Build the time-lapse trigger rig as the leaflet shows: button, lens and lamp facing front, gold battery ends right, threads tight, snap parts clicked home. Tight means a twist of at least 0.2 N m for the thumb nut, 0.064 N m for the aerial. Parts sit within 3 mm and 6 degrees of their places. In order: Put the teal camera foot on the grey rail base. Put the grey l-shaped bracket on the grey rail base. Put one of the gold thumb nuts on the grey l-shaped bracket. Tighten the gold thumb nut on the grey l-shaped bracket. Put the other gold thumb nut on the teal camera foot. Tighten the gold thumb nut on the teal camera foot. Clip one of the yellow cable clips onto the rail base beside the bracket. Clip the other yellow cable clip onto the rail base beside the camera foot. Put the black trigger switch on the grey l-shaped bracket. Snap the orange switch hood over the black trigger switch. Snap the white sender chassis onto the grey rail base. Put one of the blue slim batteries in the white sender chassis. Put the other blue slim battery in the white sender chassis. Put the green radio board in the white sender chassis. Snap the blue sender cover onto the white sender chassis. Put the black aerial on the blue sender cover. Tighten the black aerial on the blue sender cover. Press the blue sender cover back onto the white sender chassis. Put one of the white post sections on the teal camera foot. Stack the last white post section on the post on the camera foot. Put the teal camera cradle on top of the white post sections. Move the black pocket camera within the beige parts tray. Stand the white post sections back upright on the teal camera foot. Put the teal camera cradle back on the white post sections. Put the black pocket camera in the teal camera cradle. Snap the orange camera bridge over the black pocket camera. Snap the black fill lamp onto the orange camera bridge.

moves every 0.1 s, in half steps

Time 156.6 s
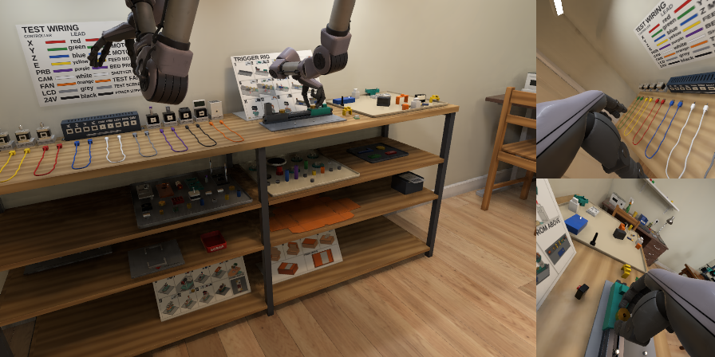C523 R543585637500600500600500506019t515530624i522564624m505564625r488543556l472540551e547531560 L382528534475597496597525493096t515512623i526395624m505394625r484394622l460398603e435532466

Rt501507499i500497500m500496499
R497500501500494500500t500502500i500499500m500499500
R497498501500486500500t500499500i500500499m500501500
R498496499500466500500i500500499
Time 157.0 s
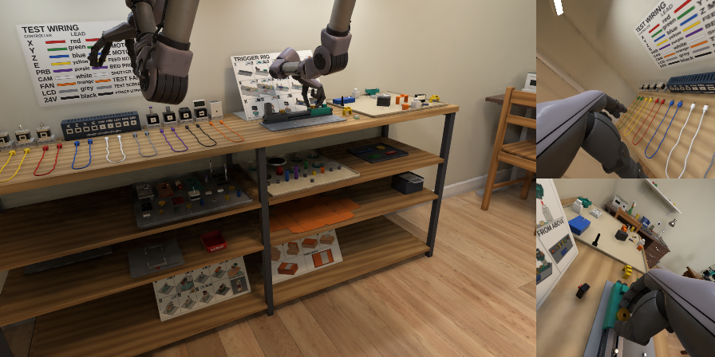C523 R543585637500600500599500511021t515529624i522565625m505565625r488543556l472540551e547532559 L382528534475597496597525493096t515512623i526395624m505394625r484394622l460398603e435532466

R500492500502446501500t500499500i500501500
R501496498502422501500m500500499
R501498498500402500500t500497500i500503501m500503500
R500500496500394500500t500497500i500502500m500504500
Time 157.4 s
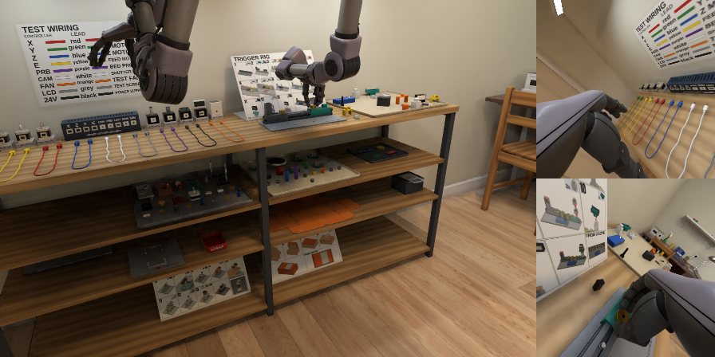C523 R543584637500600500579500561024t515528624i522566625m505567625r488543556l472540551e557536547 L382528534475597496597525493096t515512623i526395624m505394625r484394622l460398603e435532466

R499500497502392501500t500497500i500502500r500499502l500499502
R501500498502392501500t500498500i500502500r500499505l500499504
R503500499502392501500t500498500i500502500r500499506l501498505
R504498498501390503500i500502500r500499506l500499505
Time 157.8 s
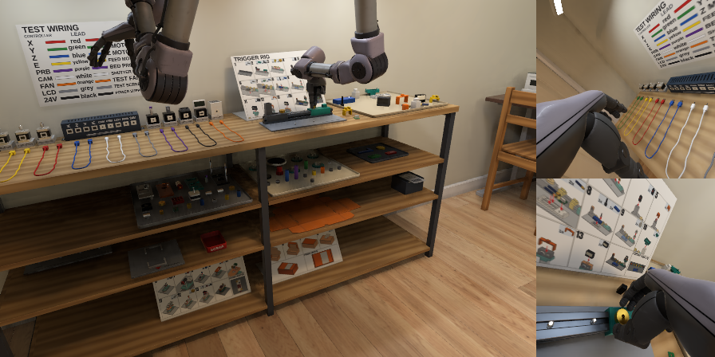C523 R542584637501600500512500599030t515525624i522569625m505570625r488541560l473538555e577536539 L382528534475597496597525493096t515512623i526395624m505394625r484394622l460398603e435532466

R504498498499390502500r500499505l500499504
R503498499499394502500r500499504
R502500501501392503500
R503502502498392503500l500500501
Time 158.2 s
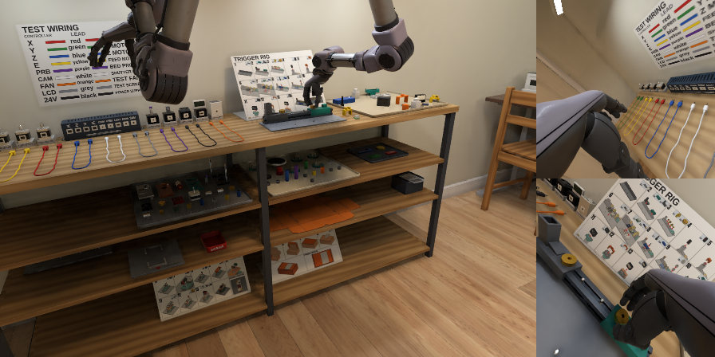C523 R543584636501600501436500577031t515524624i523570625m505570625r489540566l473538559e597527547 L382528534475597496597525493096t515512623i526395624m505394625r484394622l460398603e435532466

R504504500498394503500
R503502502498392503500
R502502501499400502500
R499500502498434503500
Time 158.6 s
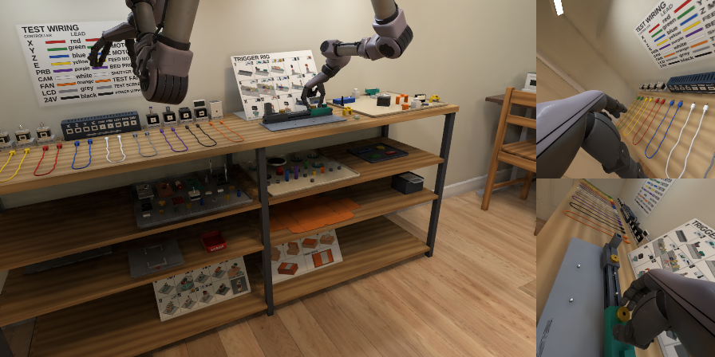C523 R544585637501600501402501520032t515524624i523570625m505570625r489540566l473538559e598520563 L382528534475597496597525493096t515512623i526395624m505394625r484394622l460398603e435532466

R497498501496474502500
R501500498
hold
R500500500500502500500t500501500m500498500
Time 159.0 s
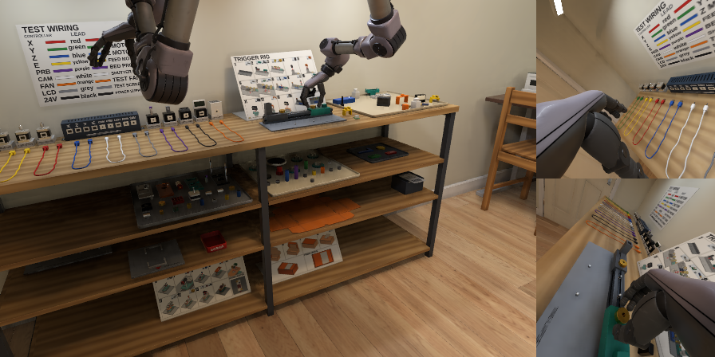C523 R543585637500600500400500500032t515524624i523570625m505570625r489540566l473538559e595519566 L382528534475597496597525493096t515512623i526395624m505394625r484394622l460398603e435532466

R500500500500504500500t500504500i500497500m500495500
R501502498500506500500
R500500500500512500500t500503500i500497500m500495500
R500500500500516500500t500503500i500497500
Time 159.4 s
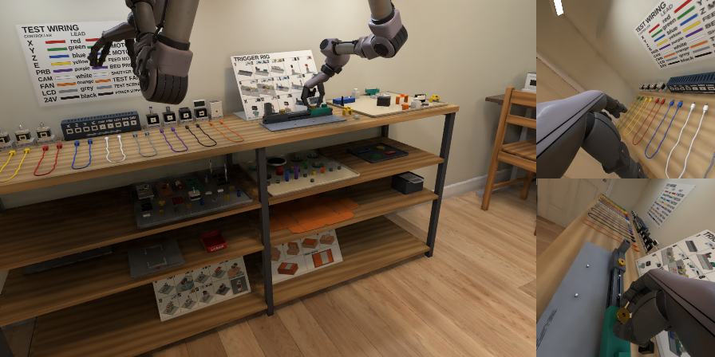C523 R543585637500600500400500505024t515527624i522567625m505565625r489540566l473538559e597519565 L382528534475597496597525493096t515512623i526395624m505394625r484394622l460398603e435532466

R500500500500524500500t500503500i500497500
R500500500500536500500i500497501m500500499
R501502498500562500500i500501500m500498499
R499502497500584500500t501506498i500498499m500495498r500500497l500500498
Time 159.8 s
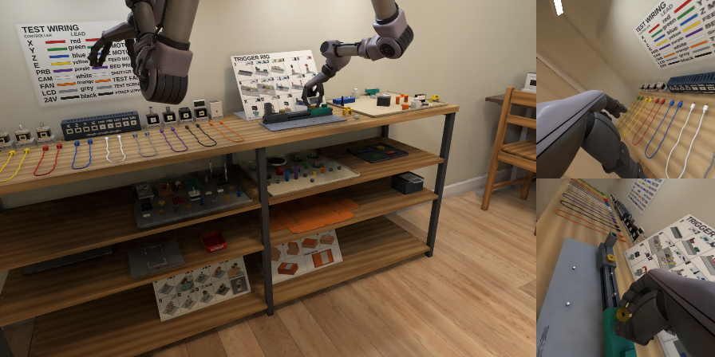C523 R543585637500600500406500534022t515529624i522566626m505565625r489540566l473538559e600520559 L382528534475597497597525493096t515512623i526395624m505394625r484394622l460398603e435532466

R498502496500594500500t501507498i500497498
R497500498500596500500t501507498i500496499m500494498r500500497l500500497
R497500501500596500500t501508498i500496499r500500497
R497502501501596498500l500500498
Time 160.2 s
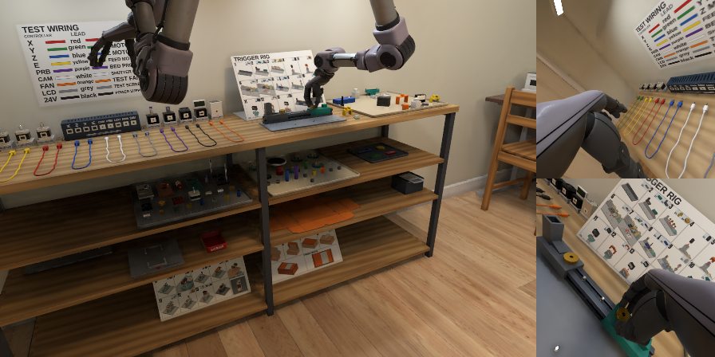C523 R543585637499600499450501586019t515530624i522565625m505564625r489540562l473538556e594528545 L382528534475597496597525493096t515512623i526395624m505394625r484394622l460398603e435532466

R497500501501596498500t502509498i500496499m500494498r500500497l500500498
R497500501501598498500r500501497l500500498
R497502501501596498500l500500498
R496500502499596497500r500501497l500501498
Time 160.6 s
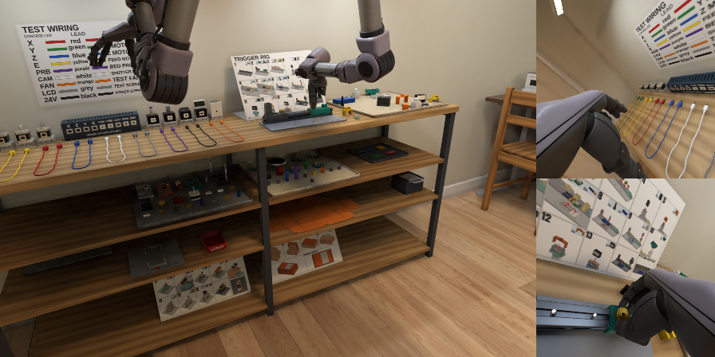C523 R543585637499600500518500598019t515530624i522565625m505563625r488541558l473538554e576536539 L382528534475597496597525493096t515512623i526395624m505394625r484394622l460398603e435532466

R496500502499598497500
R496500502499598497500
R498500503499598497500r500501499l500501498
R498502503498598499500
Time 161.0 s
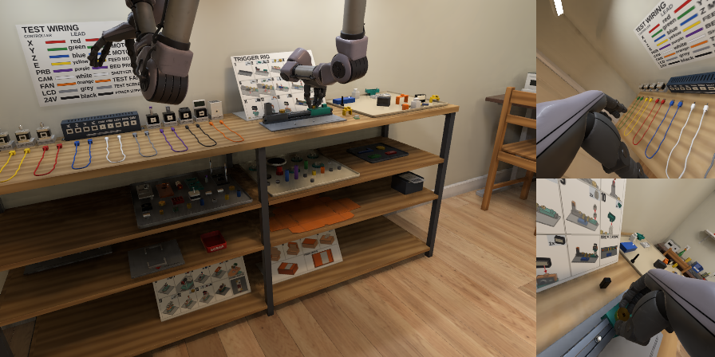C523 R543585637499600501578500562019t515530624i522564625m505563625r488542556l473539552e558536546 L382528534475597496596525493096t515512623i526395624m505394625r484394622l460398603e435532466

R498500503498596499500
R498500503498592499500
R498500503498558499500
hold
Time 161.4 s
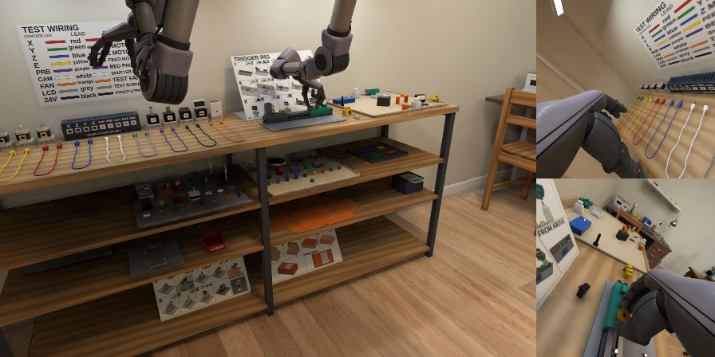C523 R543585637500600501600500508019t514530624i522564624m505563625r488542556l472539551e548532559 L382528534475597496597525493096t515512623i526395624m505394625r484394622l460398603e435532466

R499500502498504499500
hold
Rt502508498i500498500m500496499l500501500
R499498502497494501500t501503500i500499500m500498500
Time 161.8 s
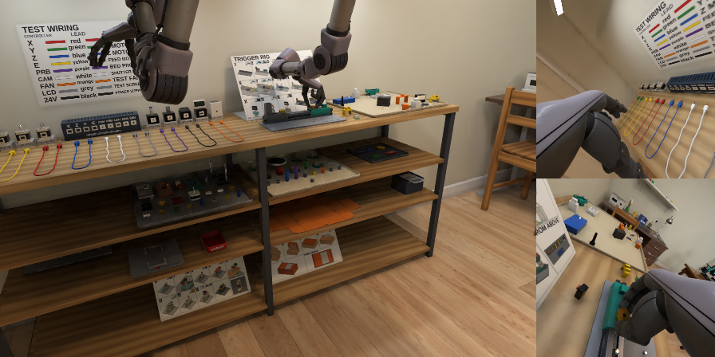C523 R543585637500600501600500506019t514530624i522564625m505563625r488542556l472540551e547531559 L382528534475597496597525493096t515512623i526395624m505394625r484394622l460398603e435532466

R499498502497484501500t500499500i500501500m500501500l500499500
R499496502500466500500l500499500
R497492501500446500500t500499500i500501500
R498494499500422500500i500501500m500500499
